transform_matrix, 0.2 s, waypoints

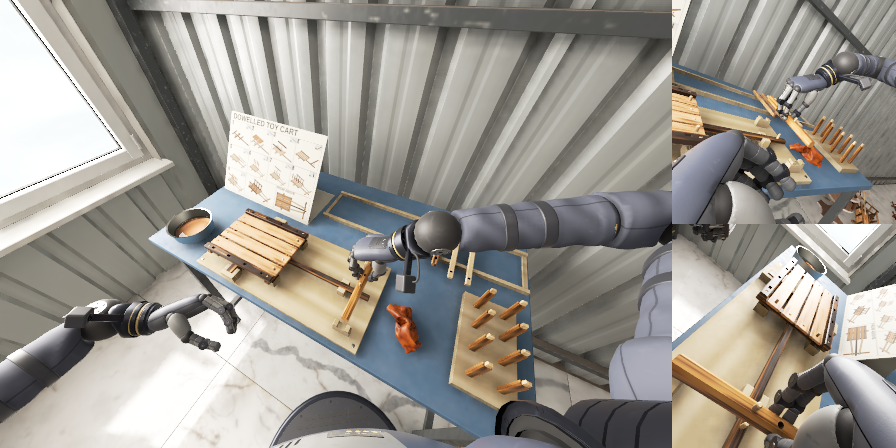R 402 -111 103, 0 0 -100, 57 82 0, 12, tips 15 33 124, 24 60 126, 6 60 125, -10 43 56, -22 42 51. L 296 195 114, -59 -73 -33, -73 66 -16, 20, tips 15 -29 124, 21 -64 126, 4 -64 125, -12 -65 122, -28 -67 110. Base. Camera 130 -9 579, 68 -8 -73, -11 -99 0
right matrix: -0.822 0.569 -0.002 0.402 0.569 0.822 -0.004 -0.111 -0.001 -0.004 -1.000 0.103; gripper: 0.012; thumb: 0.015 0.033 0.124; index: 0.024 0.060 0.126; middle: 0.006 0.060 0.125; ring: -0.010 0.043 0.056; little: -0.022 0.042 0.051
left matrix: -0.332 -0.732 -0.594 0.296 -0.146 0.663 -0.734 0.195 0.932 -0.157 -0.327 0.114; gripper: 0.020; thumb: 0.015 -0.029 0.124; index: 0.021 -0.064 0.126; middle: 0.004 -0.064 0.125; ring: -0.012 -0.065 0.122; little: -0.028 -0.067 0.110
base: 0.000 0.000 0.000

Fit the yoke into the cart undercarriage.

right matrix: -0.822 0.570 0.002 0.394 0.570 0.822 0.000 -0.100 -0.001 0.001 -1.000 0.078; gripper: 0.000; thumb: 0.016 0.044 0.121; index: 0.023 0.053 0.124; middle: 0.006 0.054 0.122; ring: -0.010 0.044 0.055
left matrix: -0.332 -0.732 -0.595 0.296 -0.146 0.663 -0.735 0.195 0.932 -0.157 -0.327 0.114; thumb: 0.015 -0.029 0.125; middle: 0.004 -0.064 0.126
